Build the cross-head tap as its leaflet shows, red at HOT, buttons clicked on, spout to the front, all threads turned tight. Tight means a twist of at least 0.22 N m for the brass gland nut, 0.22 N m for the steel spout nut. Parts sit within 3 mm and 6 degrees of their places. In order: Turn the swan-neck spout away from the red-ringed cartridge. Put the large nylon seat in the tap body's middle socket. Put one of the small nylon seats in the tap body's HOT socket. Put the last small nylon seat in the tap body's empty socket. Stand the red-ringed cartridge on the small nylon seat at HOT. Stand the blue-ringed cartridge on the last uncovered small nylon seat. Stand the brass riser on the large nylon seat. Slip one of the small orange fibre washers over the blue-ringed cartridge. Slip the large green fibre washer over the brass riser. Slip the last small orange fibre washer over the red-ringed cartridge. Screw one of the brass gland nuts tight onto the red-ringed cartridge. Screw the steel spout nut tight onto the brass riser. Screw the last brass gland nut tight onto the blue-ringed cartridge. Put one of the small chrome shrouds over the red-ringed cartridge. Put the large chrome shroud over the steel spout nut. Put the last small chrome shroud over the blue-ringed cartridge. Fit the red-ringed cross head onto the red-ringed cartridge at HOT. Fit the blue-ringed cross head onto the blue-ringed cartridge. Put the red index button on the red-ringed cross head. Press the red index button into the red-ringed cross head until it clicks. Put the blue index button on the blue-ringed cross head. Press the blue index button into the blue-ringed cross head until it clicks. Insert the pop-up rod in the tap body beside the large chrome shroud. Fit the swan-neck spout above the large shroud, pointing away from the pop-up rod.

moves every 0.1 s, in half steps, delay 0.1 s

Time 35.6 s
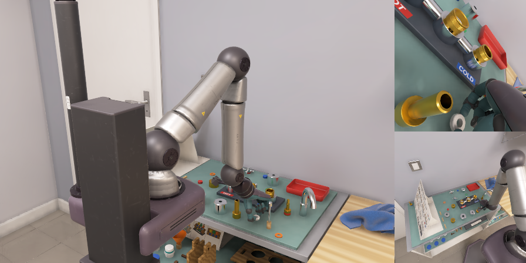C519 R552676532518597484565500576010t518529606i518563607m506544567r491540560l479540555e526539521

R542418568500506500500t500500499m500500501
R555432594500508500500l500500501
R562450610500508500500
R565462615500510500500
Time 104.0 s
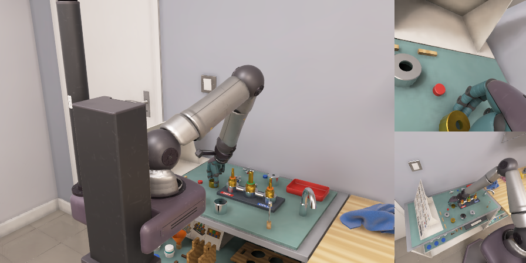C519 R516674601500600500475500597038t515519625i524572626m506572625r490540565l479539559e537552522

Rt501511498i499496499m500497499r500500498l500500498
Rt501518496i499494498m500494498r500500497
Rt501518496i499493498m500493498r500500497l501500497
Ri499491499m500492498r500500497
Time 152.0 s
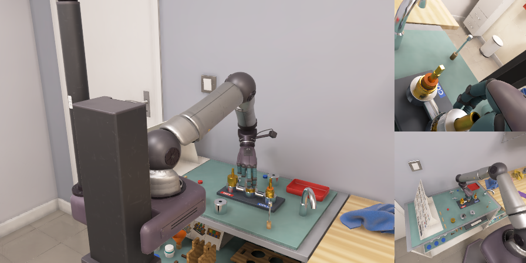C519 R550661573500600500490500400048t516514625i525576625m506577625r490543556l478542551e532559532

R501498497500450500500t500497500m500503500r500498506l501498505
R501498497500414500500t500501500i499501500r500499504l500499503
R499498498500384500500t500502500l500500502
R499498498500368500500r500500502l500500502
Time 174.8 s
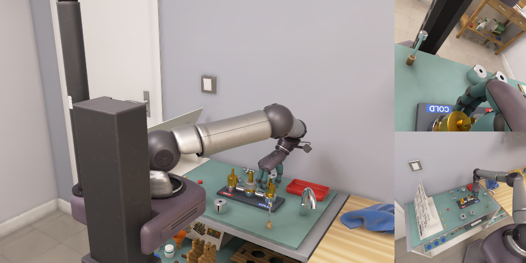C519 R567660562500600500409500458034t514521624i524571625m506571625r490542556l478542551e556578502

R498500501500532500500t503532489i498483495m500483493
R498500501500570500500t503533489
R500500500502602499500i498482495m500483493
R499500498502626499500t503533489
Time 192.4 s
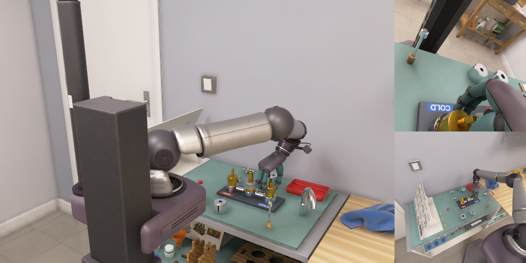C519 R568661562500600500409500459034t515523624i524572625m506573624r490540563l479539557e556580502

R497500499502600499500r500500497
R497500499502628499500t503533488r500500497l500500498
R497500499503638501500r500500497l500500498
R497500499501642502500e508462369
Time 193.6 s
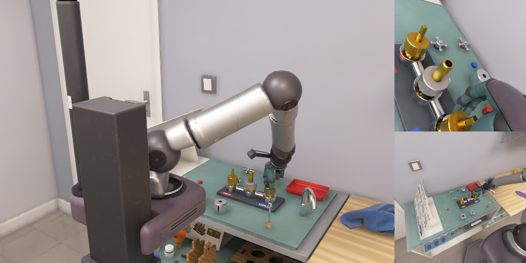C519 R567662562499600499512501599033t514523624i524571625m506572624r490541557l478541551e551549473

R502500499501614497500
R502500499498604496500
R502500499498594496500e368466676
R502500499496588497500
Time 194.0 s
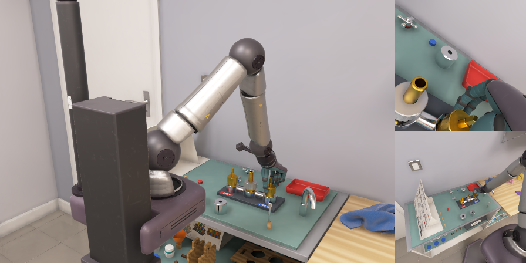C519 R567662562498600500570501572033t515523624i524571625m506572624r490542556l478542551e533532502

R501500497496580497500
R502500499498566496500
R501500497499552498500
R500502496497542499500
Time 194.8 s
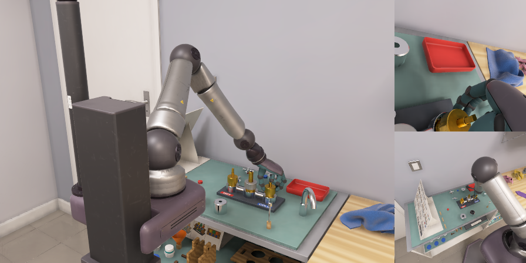C519 R567662561499600500599501513033t519523624i524572625m506571624r490542556l478542551e490539544

R501500502500540500500
R501500502500554500500t499533488m499488496r500501499
R500500500497570499500
R500500500497584499500e432672524
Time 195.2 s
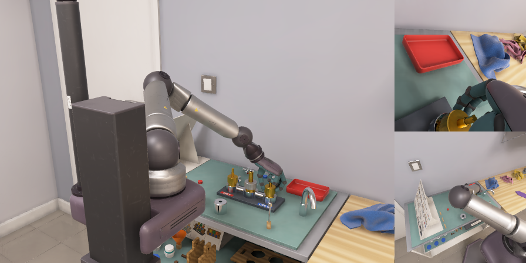C519 R567661562499600501599501488033t517523624i524571625m506572624r490543556l478542551e466562557

R501500497496602500500
R501500497498620501500
R500500496496634502500e572588511
R500500496496640502500
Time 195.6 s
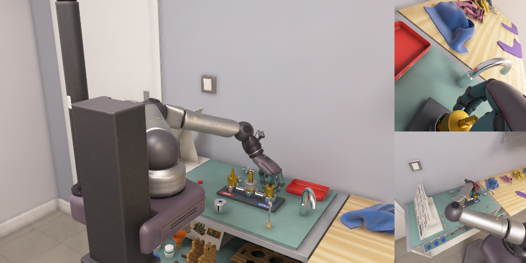C519 R567661562500600502576501435033t514524624i524571625m505572624r490543555l478542551e459587561

R499500494496642502500e631534505
R497500495496634502500t503525493i499487497m501490497
R497500495497600504500t501509498i500496499m500496499
R496500495497560504500t500499500i500501500m500501500
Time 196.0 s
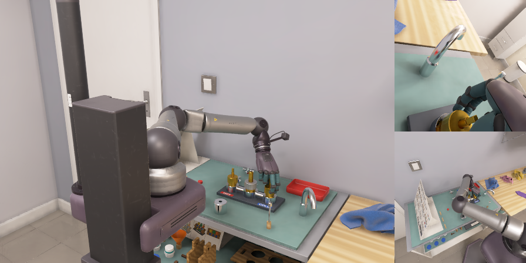C519 R568662562502600501508501400034t513523624i524571625m506573624r490543555l478542551e477594562

Rt501497500i499504500m499503500
Rt501496500i499506500m500505500
R496500497501490502500t502492500i500509500m500508500r500498504l500498504
R499500498501470502500i500504500m501503501r500499503l500499503e470508503
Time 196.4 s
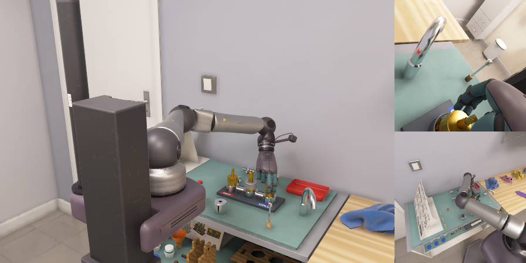C519 R567662562501600500491500400043t514518624i523576625m505577625r490543556l478542551e485593561

R499500498501432502500t501497500r500498506l501498506
R500498500500398500500r500499504l501500503
R499496498500376500500l500500503e375494499
R499496498499366498500r500500502l500500502
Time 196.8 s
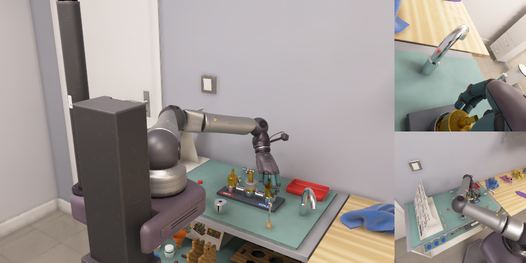C519 R567662562500600501529501404050t515514624i524579625m506579625r490540562l478540556e476593562

R498498496499364498500r500500502
R498498496499368498500r500500502e428426489
R500498496498384496500r500500502l501500501
R500498496498402496500r500500502
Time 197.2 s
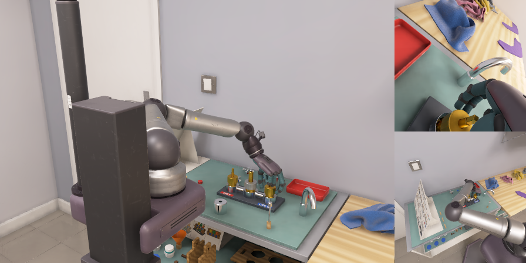C519 R567662562498600501587502450050t515514624i524579625m506579625r490540564l478540558e459587561

R500498496499416498500
R500500496501428497500l500499501e579344470
R500498496501444497500
R500498496501460497500
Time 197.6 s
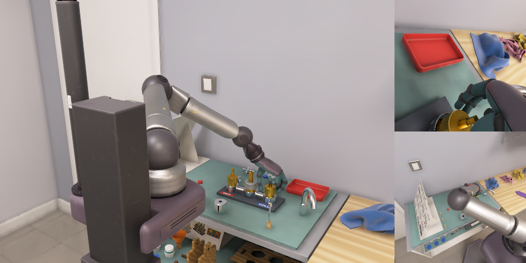C519 R567662562499600500600501496050t515514624i524579625m506579625r490540566l479539560e464565558

R499498498499470498500
R497506490498474501500e631388431
R498504492498476501500e666384397
R500496496500476500500e667398385
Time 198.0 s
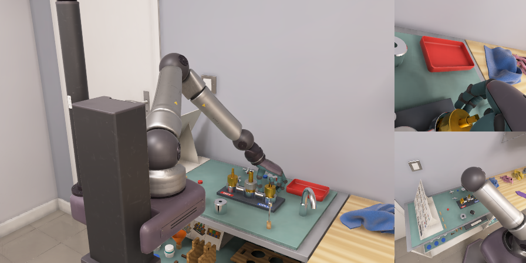C519 R567663561500600499599500514050t515514624i524579625m506579625r490540566l479539560e480546550

R503486505502474499500
R502488508504472498500
R498494505502474499500
R500498500502474499500
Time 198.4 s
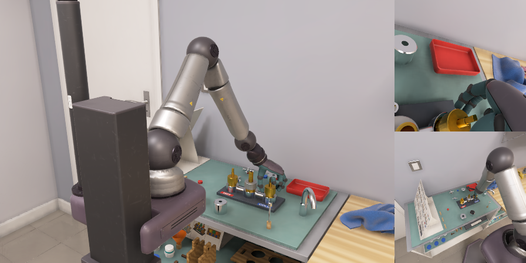C519 R567662562500600499596500528050t515514624i524579625m506579625r490540566l479539560e503533534

R499498498501470502500
R499500498501452502500
R499500498501432502500
R499498498501416502500
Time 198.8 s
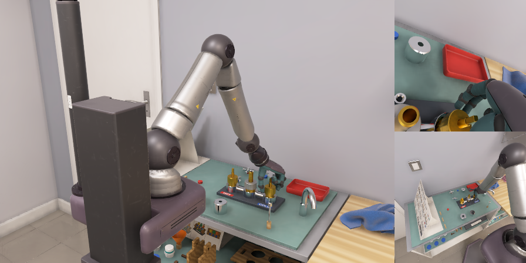C519 R567662562500600499589501547050t515514624i524579625m506579625r490540566l479539560e515530524

R500496500503402501500
R500496500503392501500
R501498497503382501500
R503496496503374501500e624624293
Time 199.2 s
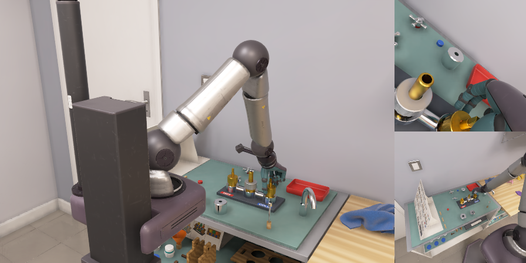C519 R566662562500600499551501586050t515514624i523579625m506579625r490540566l479539560e535533500

R506494495503368501500
R506494495503364501500
R506496495503362501500
R502498495504362503500t500503500i500498500m500497500
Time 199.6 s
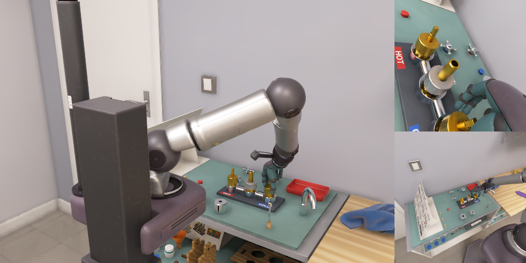C519 R567662562501600499479502598050t515514624i523579625m506579625r490540566l479539560e553553471

R498500496502362504500t500505500i500495500m500495500
R496500497500362504500t500505500m500495500
R493500499499392503500t500504500i500495500m500495500
R493500499499434503500t500504500i500501500m500499500
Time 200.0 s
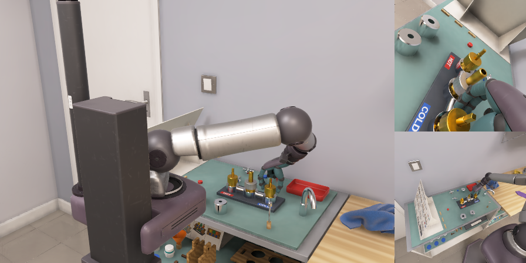C519 R568661562501600500417501556042t515518624i524576625m506575626r490540566l479539560e559573474

Rt500504500i500501500
Rt500504500
Rt500501500
Rt501507499i500496500m500495499r500500499l500501499
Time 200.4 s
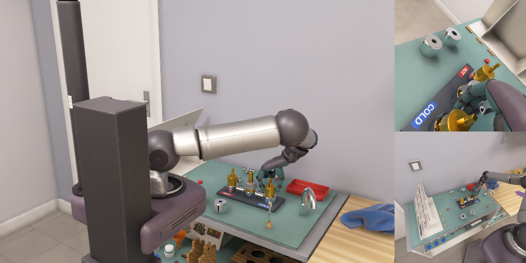C519 R568661562500600500408500539039t515522624i524576625m506574626r490540566l479539560e560576480

Rt501514497i499492499m500491497r500500497l501500497
Rt501515497l501500497
R496500500t502517496i499493499m500491497r500500497l501500497
R494500501t502520494i499492498m500490497r500500497l501500497
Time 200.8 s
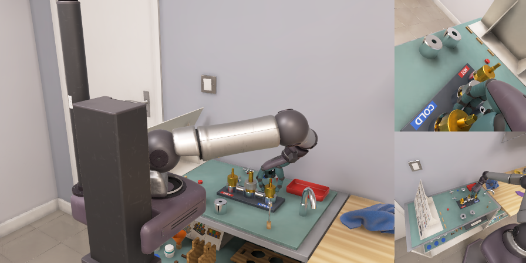C519 R568662562500600500408500539035t515523624i523573625m506572625r490540563l479539557e560576481

Rt502523494i499491498m500489497r500500497
Rt503525492i499490497m500488496r500500497l500500498
Rt503529491i499489498m500487496r500500497l500500498
Rt503532489i499488497m500485495l500501498
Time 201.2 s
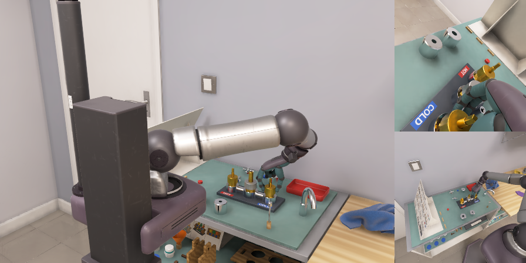C519 R567662562500600500408500539034t515523624i523572625m506572625r490540560l479539554e560576481

Rt503532489i499487497r500501498
R496498500500512500500l500501499
R496498500500552500500l500501499
R496500500500596500500r499501499
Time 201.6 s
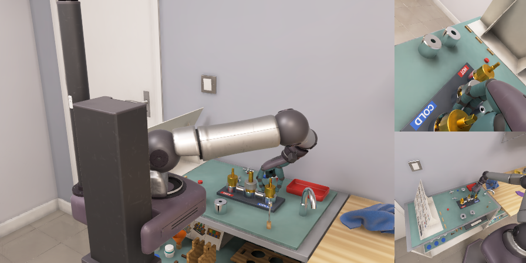C519 R568662562500600500409500542034t515523624i524571625m506572625r491541557l479540552e560576481

R496500500500626500500
R496498500503638501500r499501499l500501499
R494500501503642501500
R494500501502642499500t505533488i498488497r500502499
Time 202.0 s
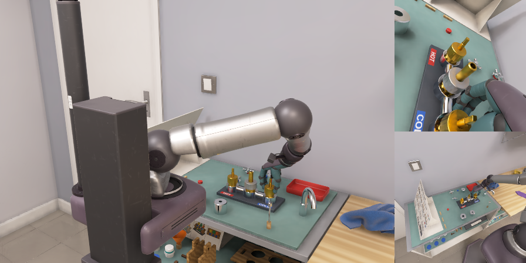C519 R567662562500600499454501589034t514523624i524571625m507572625r490542556l478541551e558566469

R494500501502640499500
R494500501502634499500
R496500500502624499500
R497500499501616497500
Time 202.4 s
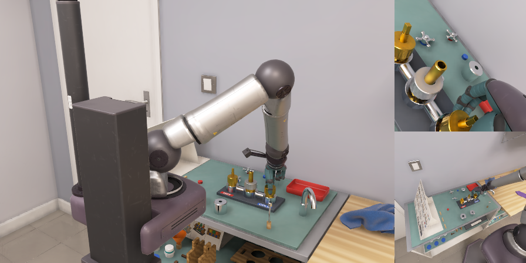C519 R567662562499600499530501596033t512523624i524571625m506572625r490543556l478542551e548543480

R497500499501608497500e367438692
R498498501500598496500
R499500498499588498500t508532489
R499500498499582498500
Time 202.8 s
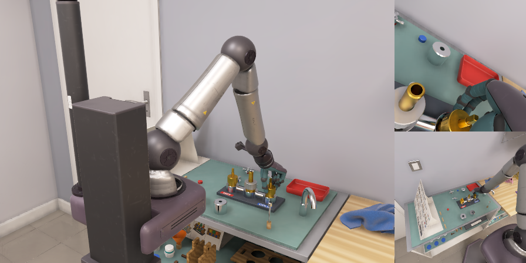C519 R567662562499600500578501563033t513524624i524572625m506572625r490543556l478542551e528531510

R497500499499572498500
R497500499499560498500
R496504497497550499500
R499504498498544501500
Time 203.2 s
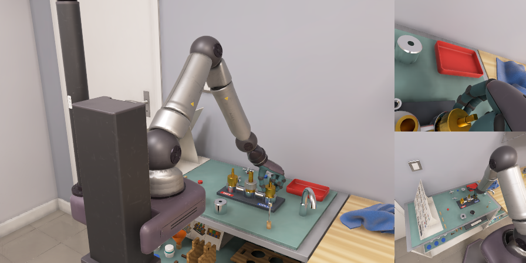C519 R567662561499600500596501528033t517524624i524573625m506572625r490543556l478542551e506532532

R498502501499540498500t502531489i498485497m499484495
R500498504501538497500
R500498504501538497500
R499498503502548499500
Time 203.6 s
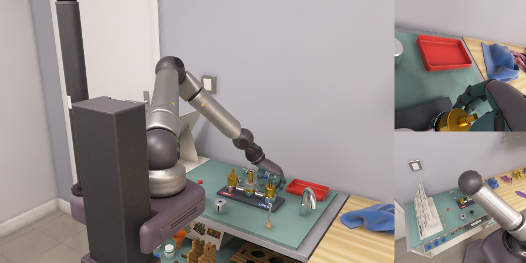C519 R567662561499600500600501505033t517524624i524573625m506572625r490543556l478542551e477549552

R501500502500564500500
R500498500499580498500e422670527
R500498500497596499500
R500500500499614498500
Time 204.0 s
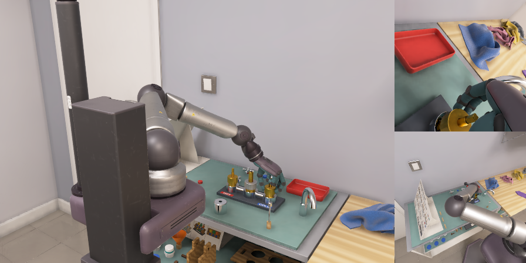C519 R567662562499600500595501470033t516524624i524573625m506573625r490543556l478542551e459574559

R502500499499628498500e550604511
R501500497499638498500
R501500497498642501500
R500500496498644501500e643518501
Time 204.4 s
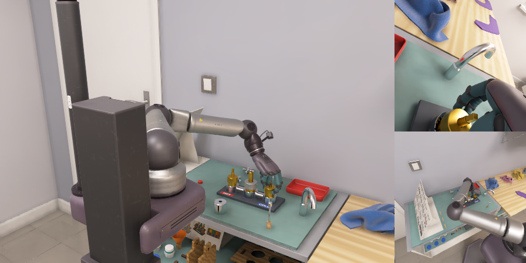C519 R567662562500600501553500415033t516525624i524573625m506573625r490543556l478542551e463592561

R500498496498624501500
R497498495498582501500
hold
hold
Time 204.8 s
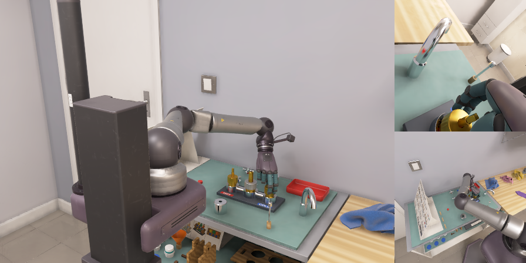C519 R568662562501600499494499400033t510524624i526572625m506573626r490543556l478542551e483594561

Rt511531489m499483494
hold
Rt510525492i497489497m499486495
Rt503510498i498496499m500495498
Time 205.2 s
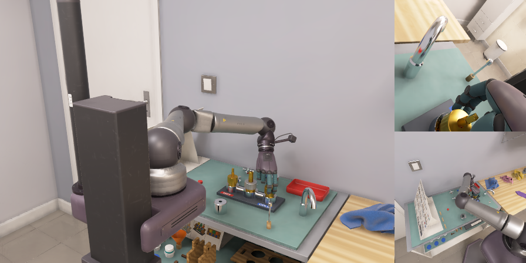C519 R567662562501600499492500400033t510524624i526571625m506573626r490543556l478542551e484594561

Rt499499500i500501500m500502500
Rt498497500i500502500m501505501
Rt498496500i501504500m500506501
Rt501491500i499508500m500506500r500499502l500499501
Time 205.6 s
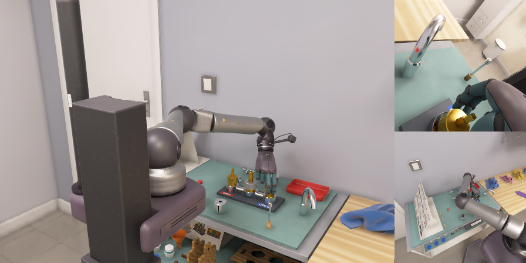C519 R567662562500600499491499400039t511521624i526574625m507575626r490543556l478542551e484593561

Rt503493500i499505500r500498506l501498505
Rt504496500i498502500r500499504l500499504
Rr500497504l500499506
Rr500498504
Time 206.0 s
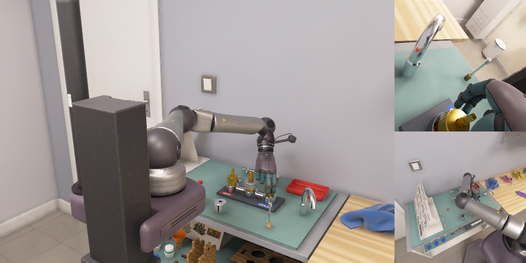C519 R567662562500600499490500400051t514514624i524580625m506580625r490541561l478540555e485593561

Rm500499500l501499503
hold
Rt501501500r500501502l501500501
hold
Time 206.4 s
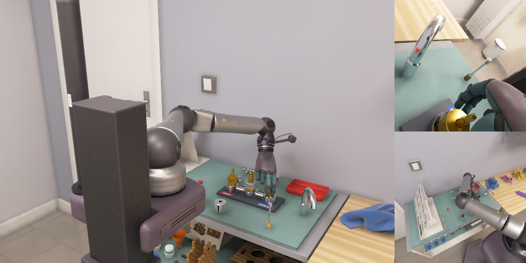C519 R567662562500600499490500400051t514514624i524580625m506579625r490539564l479539559e485593561

hold
hold
hold
R505500496
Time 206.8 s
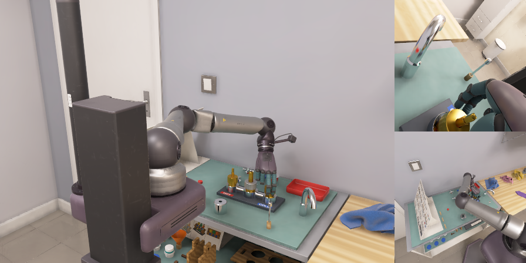C519 R567662562500600499490500400050t515514624i524580625m506579625r490540566l479539559e485593561

hold
hold
hold
R501498497
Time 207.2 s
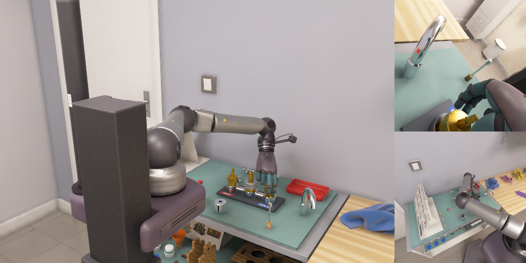C519 R567662562500600499490500400050t515514624i524580625m506579625r490540566l479539559e485593561

hold
hold
R501474497
R498448496t500494500i500506500m500506500
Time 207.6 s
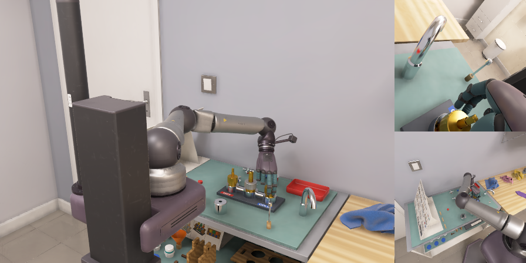C519 R567662562500600499490500400050t515514624i524580625m506579625r490540566l479539559e485593561

R489414496500490500500
R476398492500476500500e440454505
R454414487500452500500e400462504
R435448481500432500500e360472497
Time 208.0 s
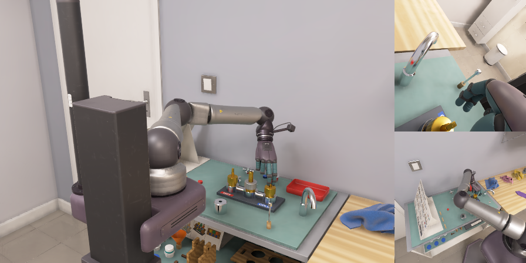C519 R565649561500600500498500400061t515509624i524585625m506585625r490540566l479539559e481587562

R420490477500418500500e337484486
R413516473500410500500e334494474
R413534473498408501500e334496461
R413540473497408499500e347494450
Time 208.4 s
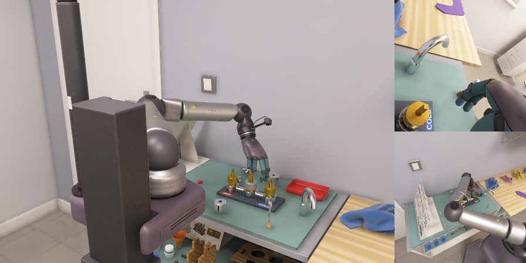C519 R553647558500600501542501409062t515509624i524586625m506585625r490540566l479539559e457583560

R413542473499410498500e357482440
R413542473499410498500e370472434
R413542473500410500500e389454432
R413540473500410500500e411432432
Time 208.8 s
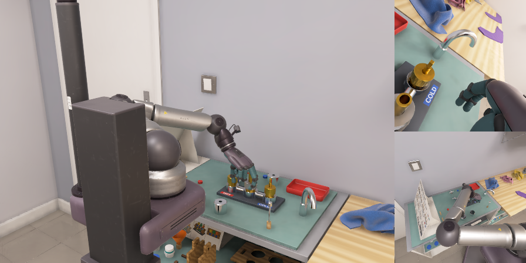C519 R538654554500600500582500442062t515509624i524586625m506585625r490540566l479539559e433581551

R416540474500410500500
R422538476499414498500
R434530479501428497500e530360465
R449522483501446497500e561364479
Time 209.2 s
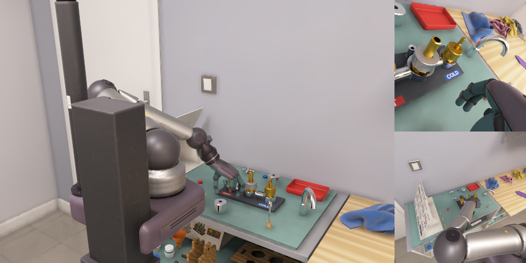C519 R525661551499600500599501489062t515509624i524586625m506585625r490540566l479539559e422566541

R471510485499470498500e557404490
Re538448495
hold
R501500497500498500500
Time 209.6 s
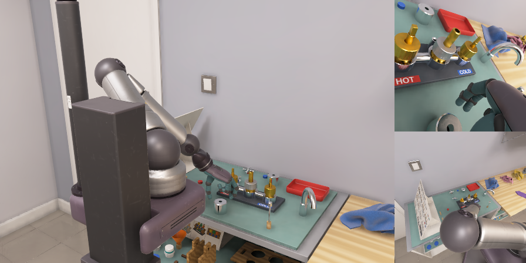C519 R519663549500600500600500507062t515509624i524586625m506585625r490540566l479539559e431548539

Re500500500
hold
hold
hold
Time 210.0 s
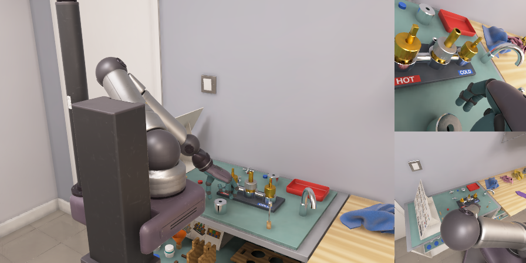C519 R520663549500600500600500508062t515509624i524586625m506585625r490540566l479539559e432548539

R501514497
R501528497t500507500i500495500m500495500e486540516
R501538497
R501536497t500506500i500495500m500495500
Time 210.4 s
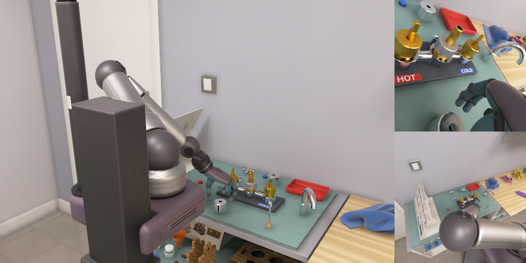C519 R520665549500600500600500508055t515512624i524583625m506582625r490540566l479539559e431550540

R501524497t500504500i500495500m500495500
R501514497t500503500i500495500m500495500
Rt500498500i500495500m500495500
Ri500495500m500499500
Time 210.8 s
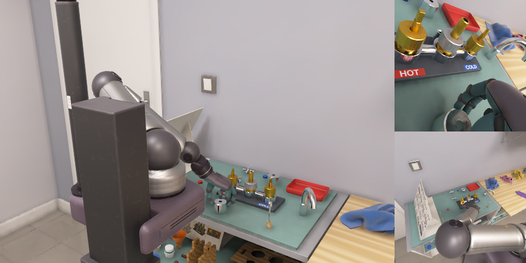C519 R520670549500600500600500508046t515516624i524577625m506577625r490540566l479539559e427559542

Rt500501500i499500500m500499500
Rt501509500i499498500m500497499r500500499l500500499
Rt501516498i499495499m500493498r500500497l500500497
Rt501518497i499492498m500492497
